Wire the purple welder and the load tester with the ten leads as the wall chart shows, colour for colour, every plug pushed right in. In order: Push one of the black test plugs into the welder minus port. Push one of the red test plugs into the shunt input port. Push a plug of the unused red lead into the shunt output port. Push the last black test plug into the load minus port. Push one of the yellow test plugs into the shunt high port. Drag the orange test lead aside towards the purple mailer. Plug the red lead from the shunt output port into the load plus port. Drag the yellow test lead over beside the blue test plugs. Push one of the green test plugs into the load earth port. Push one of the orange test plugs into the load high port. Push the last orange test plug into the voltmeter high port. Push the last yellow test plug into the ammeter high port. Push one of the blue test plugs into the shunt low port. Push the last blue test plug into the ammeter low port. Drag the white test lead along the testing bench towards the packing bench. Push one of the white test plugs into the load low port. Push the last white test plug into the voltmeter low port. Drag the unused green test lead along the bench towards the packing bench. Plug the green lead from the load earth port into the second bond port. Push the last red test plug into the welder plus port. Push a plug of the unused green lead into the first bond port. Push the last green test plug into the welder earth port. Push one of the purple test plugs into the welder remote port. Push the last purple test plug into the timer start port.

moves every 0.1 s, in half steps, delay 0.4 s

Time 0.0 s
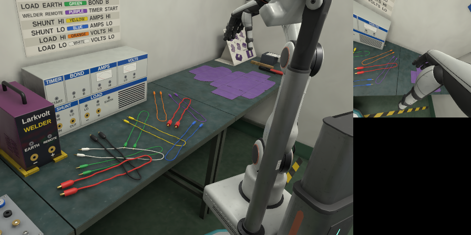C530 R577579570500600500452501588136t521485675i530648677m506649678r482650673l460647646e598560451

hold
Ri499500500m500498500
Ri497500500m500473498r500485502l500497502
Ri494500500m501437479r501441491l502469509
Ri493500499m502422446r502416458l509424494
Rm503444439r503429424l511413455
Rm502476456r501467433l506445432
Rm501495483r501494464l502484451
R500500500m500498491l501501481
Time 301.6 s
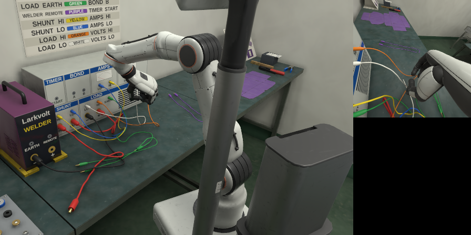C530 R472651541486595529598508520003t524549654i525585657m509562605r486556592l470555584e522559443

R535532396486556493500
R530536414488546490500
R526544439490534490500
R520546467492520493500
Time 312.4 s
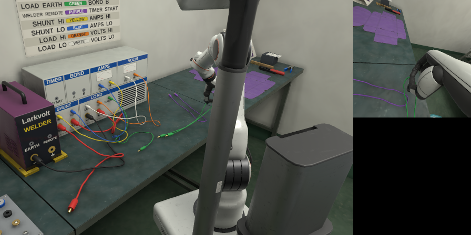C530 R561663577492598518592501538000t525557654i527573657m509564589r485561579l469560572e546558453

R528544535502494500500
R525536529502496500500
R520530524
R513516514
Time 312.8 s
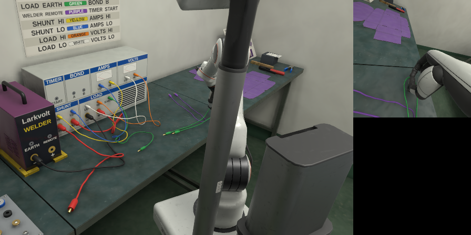C530 R568676587491598518590501543000t524557654i527573657m509564589r485561579l469560572e549565464

R505504503
hold
hold
R500502498500498500500
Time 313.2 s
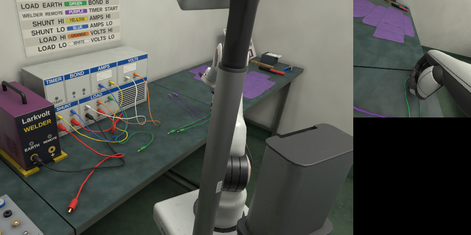C530 R573684593490598518589501545000t524557654i527573657m509564589r485561579l469560572e551570472

hold
hold
hold
hold
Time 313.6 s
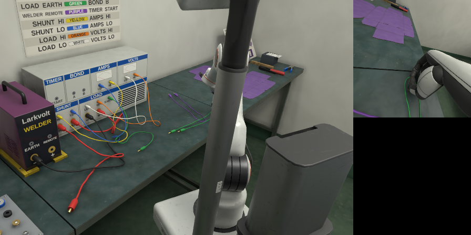C530 R574684593490598518589500545000t524557654i527573657m509564589r485561579l469560572e551571473

hold
hold
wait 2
R500504498
Rt501509495i501492494m500499503r500499502l501499502
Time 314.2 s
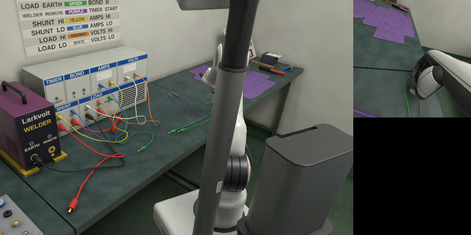C530 R574684593490598518589500546000t524557654i527573657m509564589r485561579l469560572e551571472

R500506498t500497499i499505498m500499508r500499505l501498503
Rt500489501i498515500m499499510r501495510l501497510
Rt500487502i498516501m499499513r500498508l501498506
R497498497t500486503i498515502l500499504
R497474497t499488503i498510502m500499505r500500503l500500502
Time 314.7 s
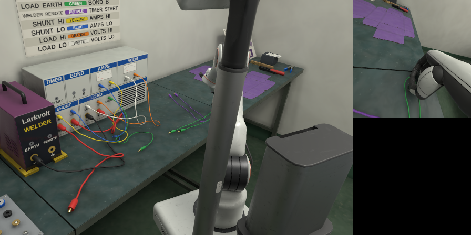C530 R574684593490598518589500546000t524557654i527573656m509563590r485560580l469559573e551571472

R498446498i499507501m500500502r500500503l500500502
R495422497500498500500t500499500i500499500r500500503l501500502
R489418488498494500500t500504499r500500503l501499503
R469436472492482502500t501507498i500498499
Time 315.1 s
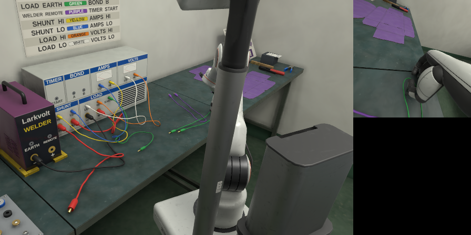C530 R574683593490598518589501546010t525545654i525590656m509562604r486557589l469557580e551571473

R447460454488468503500t501510497i501495497m500500497r500500499l501500499
R432476441487456505500t500499500i500499500m500500501r500500501l500500501
R426482432487450505500t500501499i501494499m500500498r500500498l500500499
R427484428489448504500t500506498i501490497m500500496r500500496l500500497
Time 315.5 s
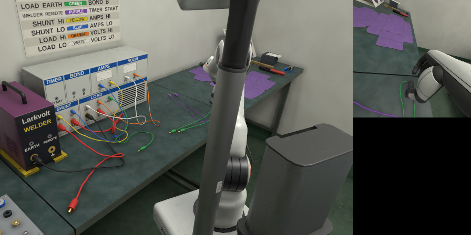C530 R572668592489598517587501549013t524542655i525592657m509562605r486557593l470556584e551566467

R427484426491450504500t500499501i500499501m500500501r500500501l501500501
R428484423495448503500t500501500i500499500m500500502r500500501l501500501
R431484425497448505500t500495502i499505502r500500503l500500503
R437484426497452505500m500501502l500500501
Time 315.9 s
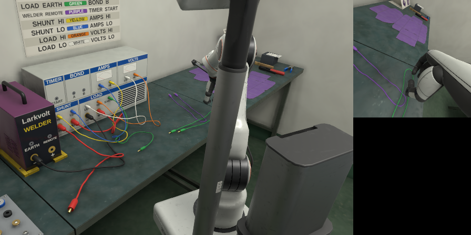C530 R557664578484599503567508574007t525546653i525588655m509562604r486557592l469556584e550559455

R437482426497452505500r500500501
R432482423495452507500i500501501
R431484425494454510500
R427488426492454510500
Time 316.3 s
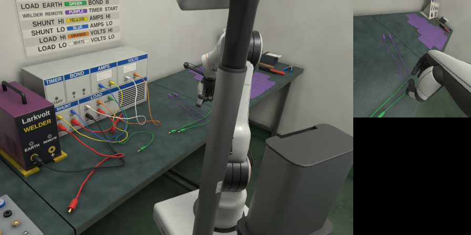C530 R541660562484598494534512593006t525547654i525587656m509561604r486557593l470556584e549554440

R421492427490452512500
R419500427490450512500
R419508427491448514500
R421514427495448513500
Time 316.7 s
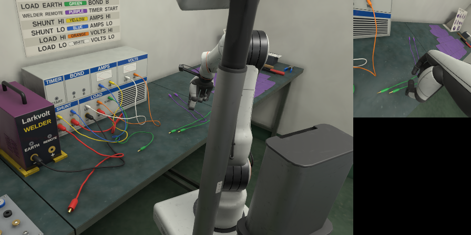C530 R527657546484598486500515599009t525545654i525589657m509562605r486557594l470556585e549551428

R425520428497448513500
R427522428499448515500
R429528427501448516500
R433532428506448517500
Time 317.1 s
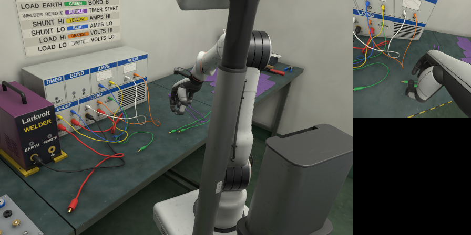C530 R509657529485595475462518591009t525545654i525589657m509562605r486557594l470556585e549550424

R438536431508452517500
R451542443507462515500
R462546455505474513500
R480544472502486510500
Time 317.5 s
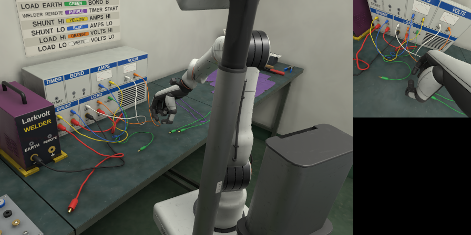C530 R494662514487595471428512569009t525545654i525589657m509562605r486557594l470556585e549550424

R492538481
R498522492
hold
hold
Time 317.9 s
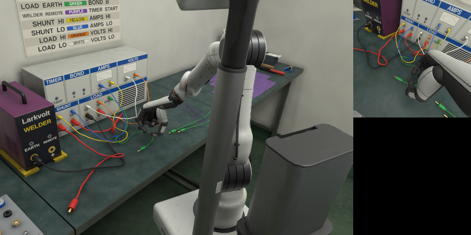C530 R483671503486595473412501548009t525545654i525589657m509562605r486557594l470556585e547551428

hold
hold
hold
hold
R493510487
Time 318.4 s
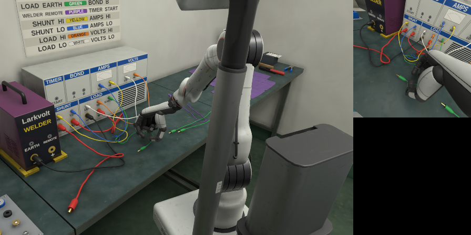C530 R483675501485595473412500548009t525545654i525589657m509562605r486557594l470556585e546551430

R486520472
R483524467
R483524471
R490524482
R498520492500500500500
R502514500
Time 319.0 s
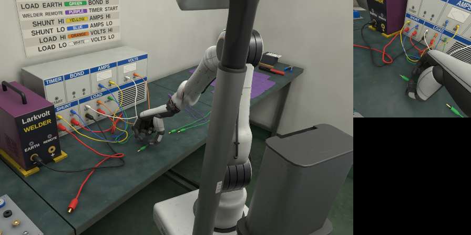C530 R481678498485595473412500548009t525545654i525589657m509562605r486557594l470556585e546551430

R502510500500500500500
hold
R502504498
Rt500503500i500497500
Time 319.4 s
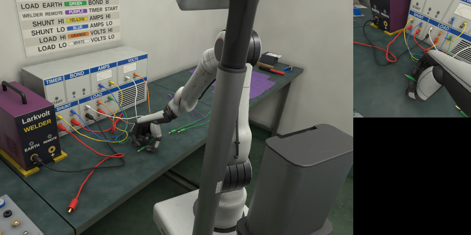C530 R479683495485595473412500547009t525545654i525589657m509562605r486557594l470556585e545552431

Rt500505500i500495500
hold
Rt499503501i500496501
Ri500496501
Rt499502501i500496501
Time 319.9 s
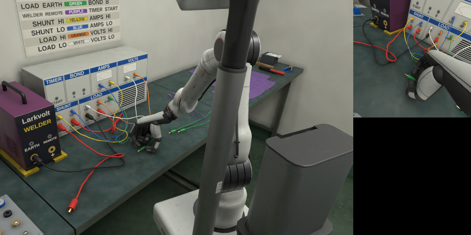C530 R479684495485595473412500548007t525547654i525587656m509562605r486557594l470556585e544552432

Rt499503500i500495500
Rt500503500i501495500
Rt500502499i501496498
Rt501512494i502488493m500500496r500501497l500500497
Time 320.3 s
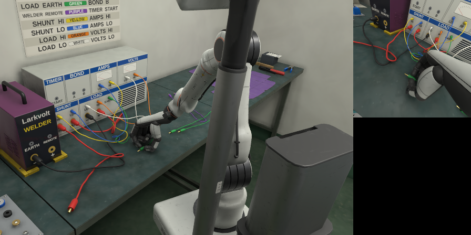C530 R479684495485595473412500548001t525550654i526582657m509562605r486557594l470556585e544552432

Rt503521489i504481488r500500496l501500496
Rt503523488i505479487m500500495r500500496l501501496
Rt503523488i504479487m500500495r500500496l501501496
Rr500500496l501501496
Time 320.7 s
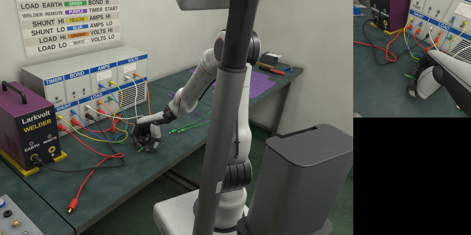C530 R479684495485595473412500548000t525551654i526579656m509562605r486557594l470556585e544552432

Rt503523488m500500496r500501496
Rm500500496r500501496l500501497
Ri503479487m500500496r500501496l500501497
R500498500m500500496r499501496l500501497
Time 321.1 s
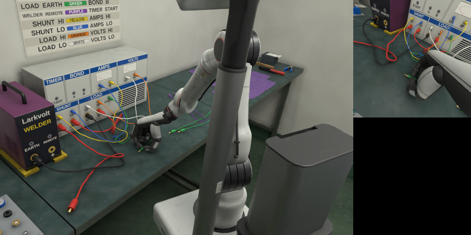C530 R479684495485595473412500548000t525553653i527578655m509562599r486557588l470556579e544552432

R498476500498500498500m500500496r499501496l500501497
R495452503496504499500t503521489i503480488m500501496
R487440507489512496500t503517491i503483490m500501497r500502498l500501498
R478444511480520492500t503519490i503481489m500502498l500501499
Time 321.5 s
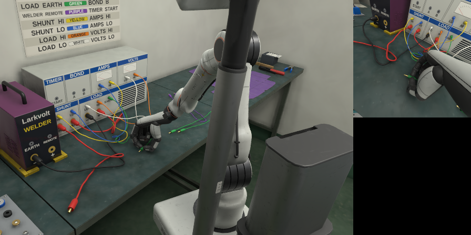C530 R479684495485595473412500548000t525553653i527578655m509562594r486558583l470558575e544552432

R471450517477528489500t504522488i504479487r500502499
R468456521479532486500t505523487i505478486
R466458524479534486500
R465460526481536488500
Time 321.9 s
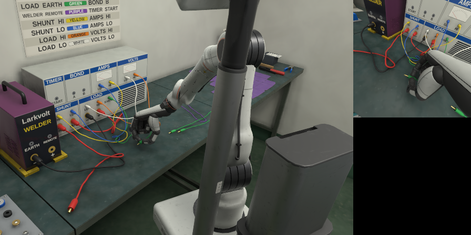C530 R477674495486594468415505553000t524553654i526578656m509563589r486559580l469559572e546551427

R465460528487538488500
R463458528489538488500
R463456528493540487500
R463458526495540487500
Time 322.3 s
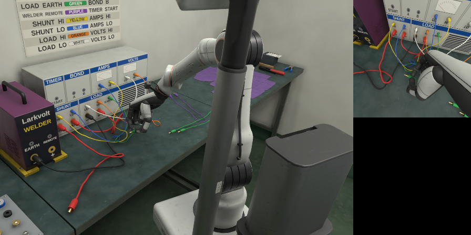C530 R470665500486589456432524569000t524554654i526578656m509564589r486561579l469560572e545551427

R464458522497540486500
R463458516499540486500
R463462508501540485500
R462466504503542485500
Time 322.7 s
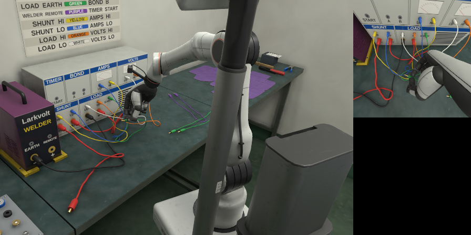C530 R461656506481587454458535584000t524554654i526578656m509564589r486561579l469560572e543551428

R462468502503544487500
R461468500506548490500
R462468502510550492500
R460466505515550495500
